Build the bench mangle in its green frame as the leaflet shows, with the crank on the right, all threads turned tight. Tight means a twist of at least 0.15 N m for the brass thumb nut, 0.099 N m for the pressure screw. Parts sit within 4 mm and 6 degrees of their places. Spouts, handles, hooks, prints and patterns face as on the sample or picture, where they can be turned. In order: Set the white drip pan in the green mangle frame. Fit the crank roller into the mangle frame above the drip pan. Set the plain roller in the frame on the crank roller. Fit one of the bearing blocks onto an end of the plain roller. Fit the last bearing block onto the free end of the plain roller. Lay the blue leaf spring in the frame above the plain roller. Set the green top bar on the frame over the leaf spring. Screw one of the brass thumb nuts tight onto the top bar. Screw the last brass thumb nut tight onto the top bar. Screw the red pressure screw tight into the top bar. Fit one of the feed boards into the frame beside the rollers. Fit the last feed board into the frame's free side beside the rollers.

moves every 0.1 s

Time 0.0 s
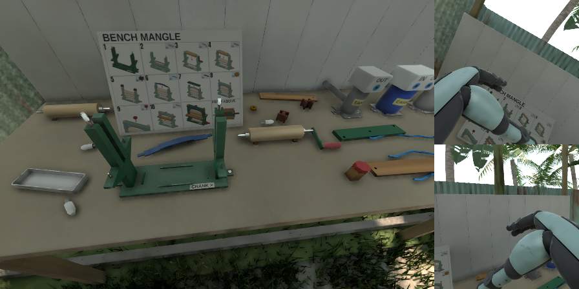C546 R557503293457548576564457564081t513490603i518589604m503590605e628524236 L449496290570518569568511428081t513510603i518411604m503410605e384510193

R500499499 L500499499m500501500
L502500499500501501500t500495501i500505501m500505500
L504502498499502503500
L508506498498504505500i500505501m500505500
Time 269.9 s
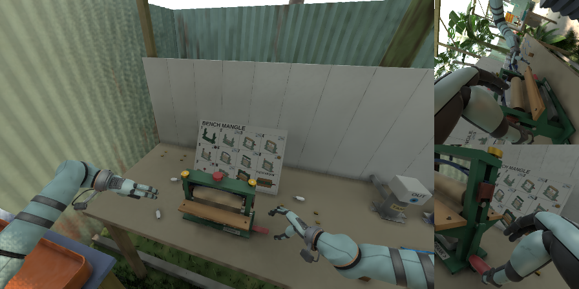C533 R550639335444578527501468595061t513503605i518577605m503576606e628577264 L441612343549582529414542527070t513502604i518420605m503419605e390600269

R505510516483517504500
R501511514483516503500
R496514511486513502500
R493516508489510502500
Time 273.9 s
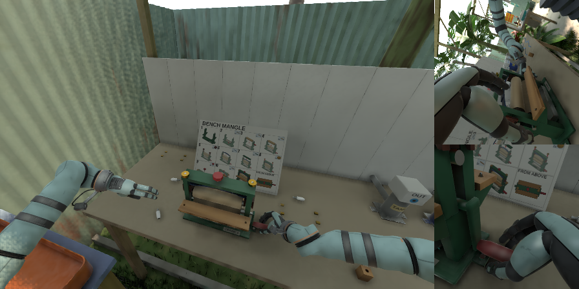C533 R544656344445582517530500595035t513513604i518560605m503561606e617586279 L441613342549582529414542527070t513502604i518420605m503419605e390600269

Rt499502500i499503500
hold
R501497499t500502500
R504493498
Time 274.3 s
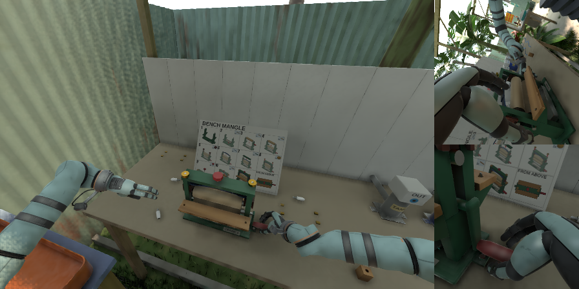C533 R544655344445582517530500595036t513515604i517564605m503563606e617586279 L441613342549582529414542527070t513502604i518420605m503419605e390600269

R508487496t500498500i500503500m500503499
R514480490t500492500i500508500m500509500
R517475482t500486500i500514500m500514500
R517475471t500485500i500515500m500515500e519474480
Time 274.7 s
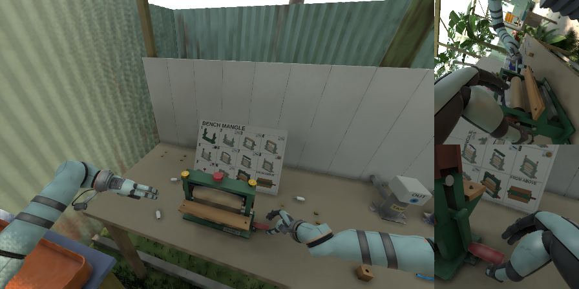C533 R549648340445582518530500595049t513509604i517571605m503571605e622579274 L441613342549582529414542527070t513502604i518420605m503419605e390600269

R516477463e518474476
R514481463e515476476
R512483468
R509488477
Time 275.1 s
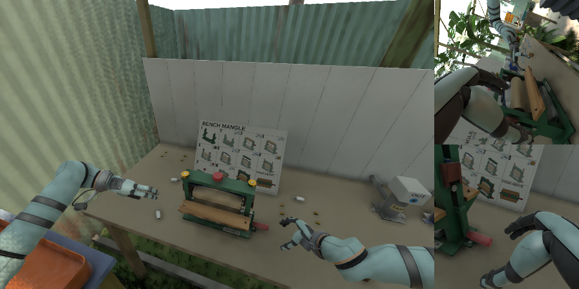C533 R555640326445582518531500595070t512499604i517581605m503581605e629568264 L441613343549582529414542528070t513502604i518420605m503419605e390600269

R505492485
R502496493
R501498498
hold
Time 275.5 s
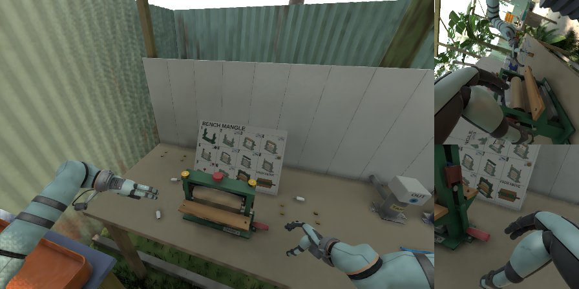C533 R557638321445582518530500595070t512498604i517581605m503581605e631565261 L441613343549582529414542527070t513502604i518420605m503419605e390600270

hold
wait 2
R500499498
hold
hold
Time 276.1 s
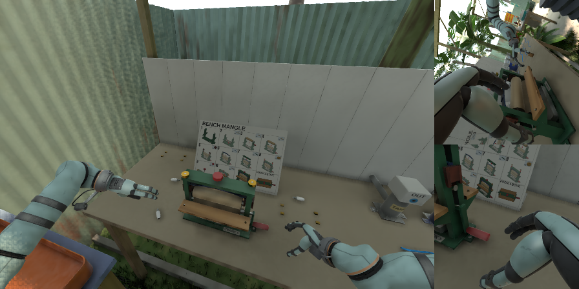C533 R557638321445582517530500595070t512498604i517581605m503581605e631565261 L441613343549582529414542527070t513502604i518420605m503419605e390600269

hold
hold
hold
hold
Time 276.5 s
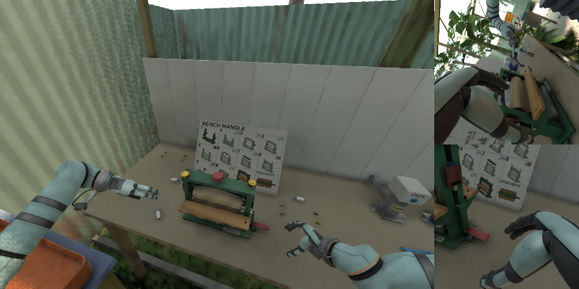C533 R557638321445582517530500595070t512498604i517581605m503581605e631565261 L441613343549582529414542527070t513502604i518420605m503419605e390600269

hold
hold
hold
hold
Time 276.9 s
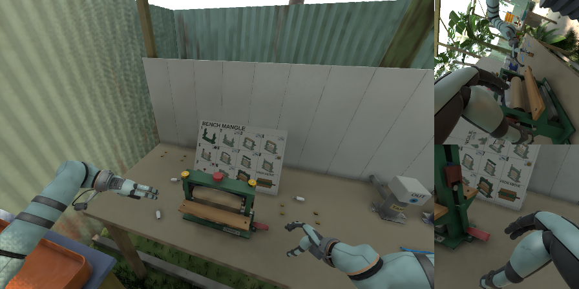C533 R557638321445582517530500595070t512498604i517581605m503581605e631565261 L441613343549582529414542527070t513502604i518420605m503419605e390600269

done
